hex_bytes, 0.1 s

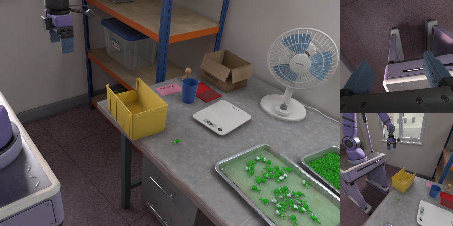R -320 413 942, 0 100 0, 61 0 -79, 89. Camera 746, 5 57 82, 100 -9 0

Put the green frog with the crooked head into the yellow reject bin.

8BF8CC8717FB82082A210
